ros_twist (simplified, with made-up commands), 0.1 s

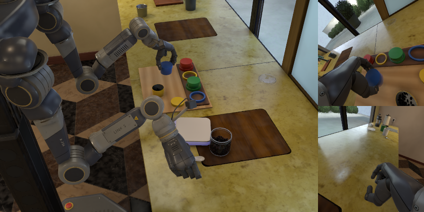R 501 -298 98, 41 5 -91, 9 -100 -1, 12, tips 17 28 106, 18 66 108, 6 43 75, -10 40 66, -21 39 59. L 506 299 105, 0 0 -100, -87 -50 0, 50, tips 15 -15 124, 24 -80 125, 6 -80 125, -10 -43 55, -22 -42 51. Base. Camera 332 -929 887, 8 77 -63, 99 -14 -5

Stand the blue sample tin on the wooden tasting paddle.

right_twist: {linear: {x: 0.000, y: 0.000, z: 0.000}, angular: {x: 0.00, y: 0.00, z: 0.00}}
right_gripper: {position: 0.012}
right_thumb: {thumb_x: 0.000, thumb_y: 0.000, thumb_z: 0.000}
right_index: {index_x: 0.000, index_y: 0.000, index_z: 0.000}
right_middle: {middle_x: 0.000, middle_y: 0.000, middle_z: 0.000}
right_ring: {ring_x: 0.000, ring_y: 0.000, ring_z: 0.000}
right_little: {little_x: 0.000, little_y: 0.000, little_z: 0.000}
left_twist: {linear: {x: 0.132, y: -0.187, z: 0.004}, angular: {x: -0.05, y: -0.05, z: -0.30}}
left_gripper: {position: 0.035}
left_thumb: {thumb_x: 0.000, thumb_y: 0.000, thumb_z: 0.000}
left_index: {index_x: 0.000, index_y: 0.000, index_z: 0.000}
left_middle: {middle_x: 0.000, middle_y: 0.000, middle_z: 0.000}
left_ring: {ring_x: 0.000, ring_y: 0.000, ring_z: 0.000}
left_little: {little_x: 0.000, little_y: 0.000, little_z: 0.000}
cmd_vel: {linear: {x: 0.000, y: 0.000}, angular: {z: 0.00}}
